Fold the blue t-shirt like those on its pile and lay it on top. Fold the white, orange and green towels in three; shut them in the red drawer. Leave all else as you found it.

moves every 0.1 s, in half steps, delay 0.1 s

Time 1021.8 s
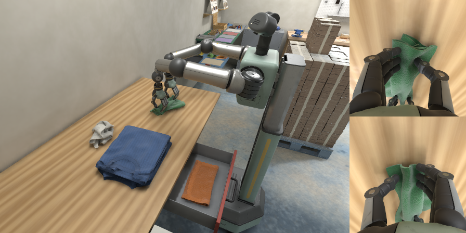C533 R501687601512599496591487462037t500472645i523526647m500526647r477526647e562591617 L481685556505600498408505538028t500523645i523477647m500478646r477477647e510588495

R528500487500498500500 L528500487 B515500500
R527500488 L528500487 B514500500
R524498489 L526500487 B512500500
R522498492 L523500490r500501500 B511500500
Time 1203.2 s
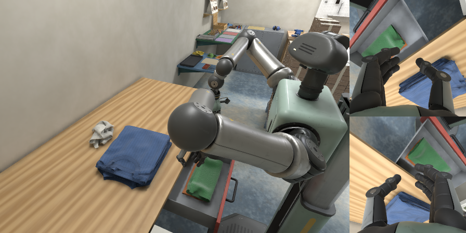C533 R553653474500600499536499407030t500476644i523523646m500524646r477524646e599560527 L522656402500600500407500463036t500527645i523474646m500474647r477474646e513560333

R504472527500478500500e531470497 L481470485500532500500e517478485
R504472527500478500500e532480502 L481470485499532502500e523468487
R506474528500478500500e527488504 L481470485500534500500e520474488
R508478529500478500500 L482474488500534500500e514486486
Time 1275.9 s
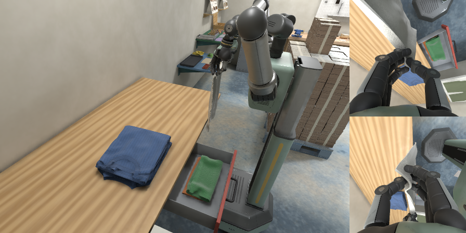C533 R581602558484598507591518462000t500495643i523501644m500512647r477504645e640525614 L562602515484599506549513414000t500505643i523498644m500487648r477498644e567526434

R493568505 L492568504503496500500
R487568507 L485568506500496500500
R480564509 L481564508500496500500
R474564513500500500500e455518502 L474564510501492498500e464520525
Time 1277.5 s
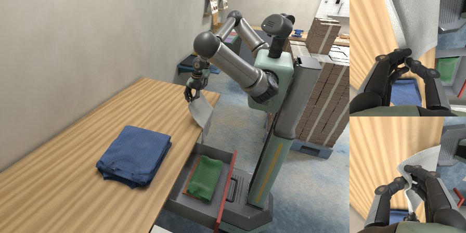C533 R548651572488599505591513461000t500495643i523502644m500512647r477504645e604546618 L530651529488599505579513440000t500505643i523499644m500487648r477498644e535550456

R450542521 L447542522501488498500
R448542523498500499500e464530487 L446542523501490498500
R448540523 L446538523501490498500e473552524
R447536524501500498500 L446536523501488498500e474554526
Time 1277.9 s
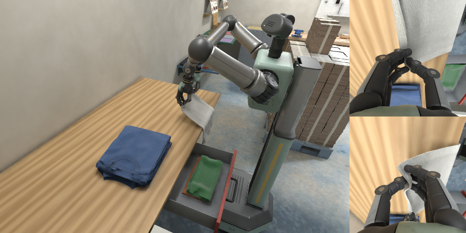C533 R536661577489599504591511461000t500495643i523502644m500512647r477504645e596553616 L518661534490599504584511447000t500505643i523499643m500487648r477498644e531557463

R446534523 L447534522501488498500e482544529
R444530525 L443530523502492501500e483546527
R443526526500500503500 L442526525502492504500e485546529
R442522525e472546493 L442522525502492504500
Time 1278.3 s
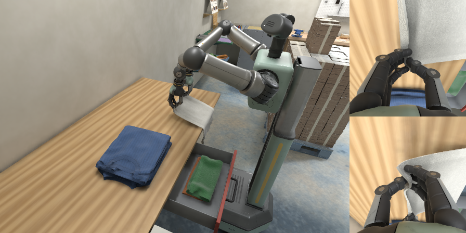C533 R523669582490599505591511461000t500495643i523502644m500512647r477504645e589560613 L505668539491599504588510453000t500505643i523500643m500487648r477498644e526568468

R442522525502500504500e472550493 L443522526502494504500
R443520526501500506500 L440520527503496505500
R440516527502500507500e472538480 L438516527503496505500
R439516525e471548479 L438516527503494505500e496542540
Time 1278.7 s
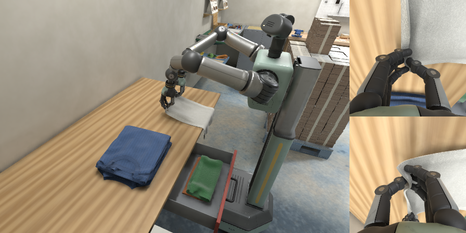C533 R509673588487599505591514461000t500495643i523502644m500512647r477504645e583568610 L491673545488599505589513457000t500505643i523500643m500487648r477498644e525574475

R439514525502500504500e470550473 L439514525503494505500
R438514527502500507500e471552472 L439514525503496505500
R440510527505500509500e474548469 L440510527504498508500
R440510527506500512500e476542466 L439510528506498512500
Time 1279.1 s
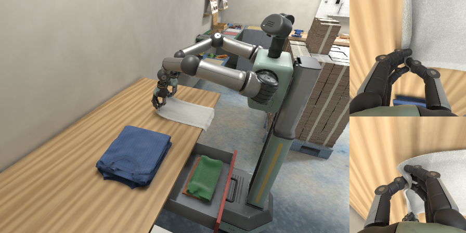C533 R495677594484598507591518462000t500495643i523502644m500512647r477504645e577578605 L477677551485599507591517461000t500505643i523500643m500487648r477498644e525581484

R439508525506500515500e477542464 L439508525506498515500
R439506525506500515500e479550465 L440506527508500516500
R444506525506500515500 L443504526506500515500e508544537
R468504515 L468504515503500510500
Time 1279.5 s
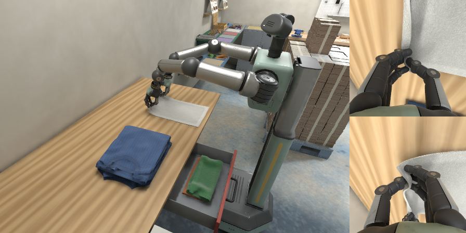C533 R481679600474596511588528462000t500495643i523502644m500512647r477504645e573587599 L463679557474596511588528462000t500505643i523500643m500487648r477498644e527587492

L492500504
hold
L505496497502500501500
hold
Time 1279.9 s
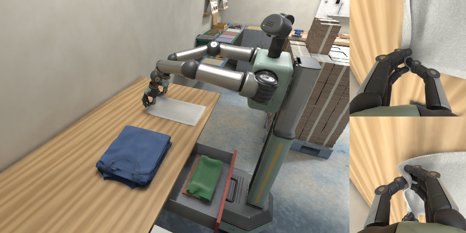C533 R478679601472595512588531463000t500495643i523502644m500512647r477504645e572590596 L460679558472595512588530463000t500505643i523500643m500487648r477498644e527590495

hold
hold
R504498501
R512492497 L511492496
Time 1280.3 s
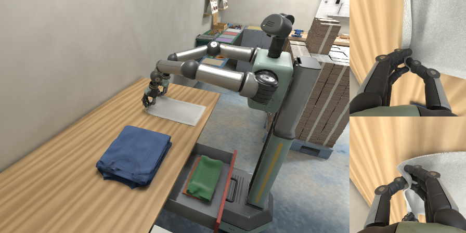C533 R478680601472595512588531463000t500495643i523502644m500512647r477504645e572590596 L459679558472595512588531463000t500505643i523500643m500487648r477498644e527590495

R529480492 L526480490
R540468488500500503500 L538468484500500503500
R542464485502500504500 L543464481502500504500
R544468484503500505500 L543468481502500504500
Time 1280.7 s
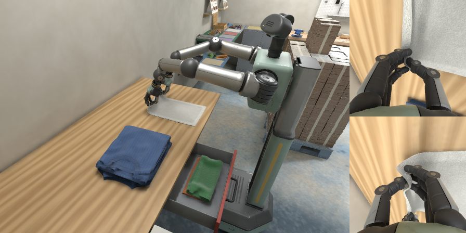C533 R482676600471595512587532463000t500495643i523502644m500512647r477504645e575584603 L464676557471595512587532463000t500505643i523500643m500487648r477498644e525586488

R544472484502500507500 L542472480502500507500
R545476482504500508500 L545476479503502510500
R548480482506500512500 L547480479504502511500e497478456
R549484480506500515500 L547484479504504514500
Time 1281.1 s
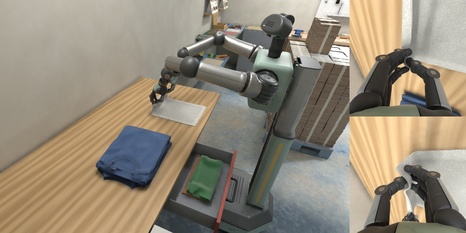C533 R493669596465592515585538464000t500495643i523502644m500512647r477504645e581577612 L474669552465592515584538463000t500504643i523500643m500487648r477498644e523581477

R549488480506500515500 L550490479503504515500
R549498480506500515500 L550498479505504517500
R549508480508500516500 L549508477505506517500
R549514480508500516500e508500509 L549514477503506518500e498502480
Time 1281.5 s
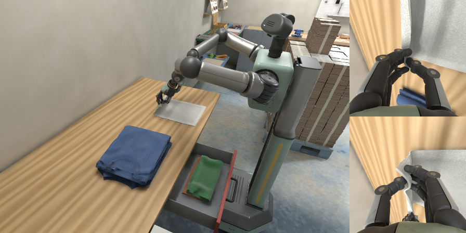C533 R503668591454586519580550466000t500495643i523501644m500512647r477504645e587573620 L485668548454587519578550461000t500504643i523500643m500487649r477498644e523578467

R549518480508500516500e503502505 L547518479503504518500e499504489
R548520482508500516500e499508502 L547520479503504518500e496516492
R545524482508500516500 L545524482505504517500e493532489
R542530482506500515500 L542530482503504515500e491550493
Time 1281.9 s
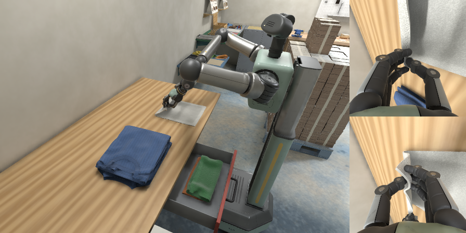C533 R513672587443579524572562469000t500495643i523501644m500512647r477504645e589574621 L495672544443579524568561460000t500504643i523500643m500486649r477498644e523579463

R541532481506500515500 L539532483503504515500e490558497
R538532484506500512500 L538532484502504514500e494556498
R535536485504500508500 L538536484503502510500e495544506
R527528488502500504500 L529528490e497524510
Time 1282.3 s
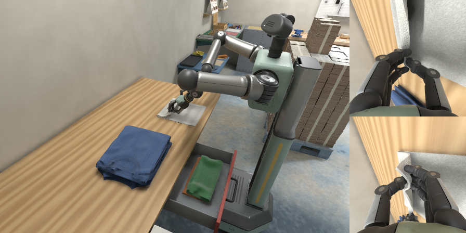C533 R521680583436572527566570472000t500495643i523501644m500512647r477504645e585578619 L503680540436572527560569460000t500504643i523499643m500486649r477498644e521590462

R515512494 L515514494500500503500
hold
R503500500
hold
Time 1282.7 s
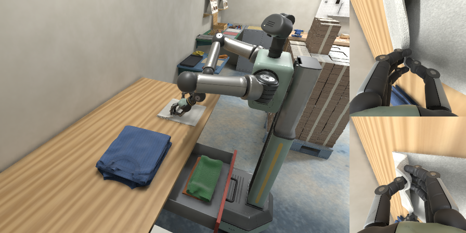C533 R523683582435571528565571472000t500495643i523501644m500512647r477504645e583581617 L505683539435571528559570460000t500504643i523499643m500486649r477498644e520593463

hold
R507504498498500499500 L507502498498500499500
R510510497498500496500 L510508497497502498500
R512512497 L511512496495502496500
R511510496498500496500 L509512495497502495500
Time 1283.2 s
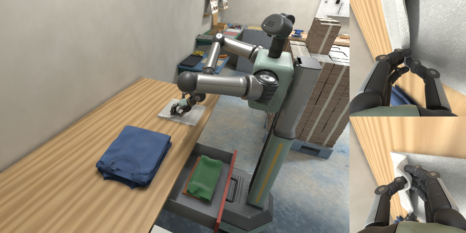C533 R524684582436572527566569472000t500495643i523501644m500512647r477504645e583582618 L506684539436572527560569459000t500504643i523499643m500486649r477498644e520594464

R507506498494500485500 L508506496496500486500
R504500501489502476500 L504500498493500479500m500514495
R503496500487500472500t500504498i500502501m500492497r500501500 L503496500492500475500t500495498i500497501m500512496r500498500
R503496500488500470500t500498500i500505502m500495498r500504501 L503498500493500474500t500501500i500495502m500508497r500496501
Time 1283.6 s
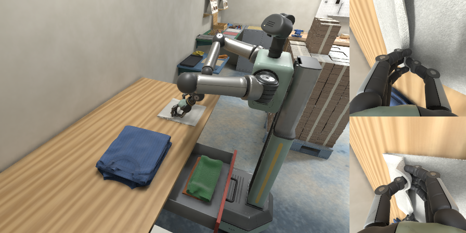C533 R526686582444579524573561469000t500495643i523501644m500512647r477504645e585581620 L507686538443578525566561456000t500504643i523499643m500486649r477498644e520593461

R502496501488500470500t500493502i500509503m500499499r500507502 L501496498493500474500t500508502i500490503m500503498r500491502e501490486
R503498500487500472500i500507502m500498499 L501496498493500474500t500506502i500493503m500505498r500495502
R501498498487500472500t500492502i500507501m500500499r500507501 L500496500493500474500t500509501i500490502m500502497r500493501
R503498500488500473500i500503500r500503500 L503498500493500474500t500506501i500494502m500504498r500498501
